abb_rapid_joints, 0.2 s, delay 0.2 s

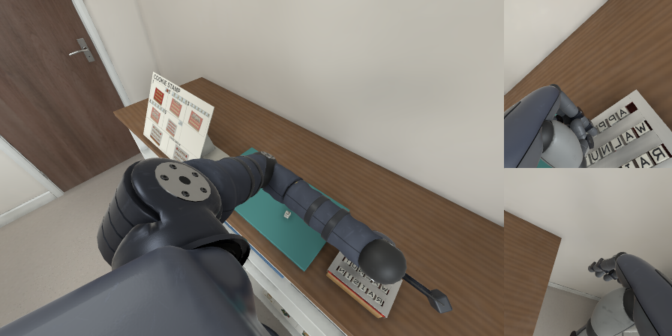R joints 114 52 -75 113 84 -98 60, 488 -200 470, 0 0 -100, 100 0 0, 96, tips 15 -12 123, 21 106 124, 4 106 125, -13 107 122, -28 104 102. L joints 50 29 -80 117 17 -100 93, 460 74 74, 0 0 -100, -97 -25 0, 0, tips 21 -44 80, 17 -48 125, 6 -43 74, -10 -40 66, -22 -39 60. Torso joints 819. Base. Head 59 47. Camera 94 67 650, 35 58 -73, 85 -52 0
T_ROB_R: MoveAbsJ [113.8,51.5,-74.8,113.4,84.3,-97.6,60.5], vmax, fine, tool0;
T_ROB_R: g_MoveTo 96.0;
T_ROB_R: Set_thumb [14.9,-12.1,123.1];
T_ROB_R: Set_index [21.1,105.7,124.2];
T_ROB_R: Set_middle [3.9,106.3,125.3];
T_ROB_R: Set_ring [-12.5,106.7,121.6];
T_ROB_R: Set_little [-28.1,104.4,102.2];
T_ROB_L: MoveAbsJ [49.8,29.1,-80.0,117.3,16.8,-99.5,92.6], vmax, fine, tool0;
T_ROB_L: g_MoveTo 0.0;
T_ROB_L: Set_thumb [20.5,-43.9,80.4];
T_ROB_L: Set_index [17.2,-48.1,124.6];
T_ROB_L: Set_middle [6.0,-43.4,74.5];
T_ROB_L: Set_ring [-9.9,-40.5,66.0];
T_ROB_L: Set_little [-21.8,-39.2,59.6];
Set_torso [819.2];
Set_base [0.0,0.0,0.0];
Set_head [58.7,47.1];

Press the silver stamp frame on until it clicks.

T_ROB_R: MoveAbsJ [113.6,51.6,-74.9,113.6,84.2,-97.4,60.5], vmax, fine, tool0;
T_ROB_L: MoveAbsJ [52.9,35.9,-75.8,126.2,23.0,-103.2,90.8], vmax, fine, tool0;
T_ROB_L: Set_thumb [20.7,-44.4,80.3];
T_ROB_L: Set_index [17.2,-48.3,125.0];
T_ROB_L: Set_middle [5.9,-43.3,74.4];
T_ROB_L: Set_ring [-9.9,-40.1,66.0];
T_ROB_L: Set_little [-21.7,-39.2,59.5];
Set_torso [820.6];
Set_base [-0.1,0.0,0.0];
